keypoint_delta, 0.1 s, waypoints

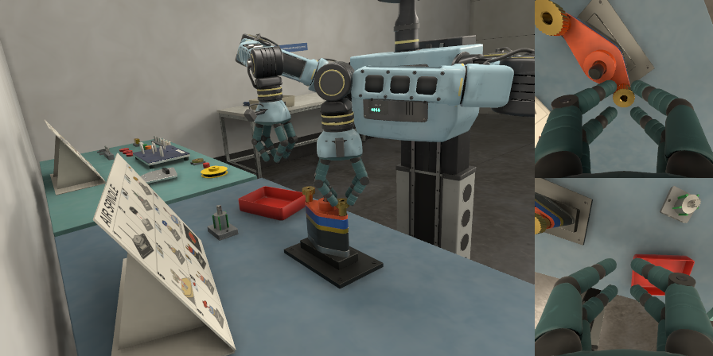R -3 232 922, 0 100 0, -79 0 61, 15, tips 19 -16 131, 19 16 131, -19 16 131, -19 -16 131. L 118 274 707, 0 100 0, 99 0 -13, 15, tips 19 16 131, 19 -16 131, -19 -16 131, -19 16 131. Base. Camera 1297, -3 30 95, 99 11 0

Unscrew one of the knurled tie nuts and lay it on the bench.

R500500501496500501503500495t500501500i500500500m500500500r500500500 L500507500490499502508499499t500495500i500505500m500505500r500495500 B500500500
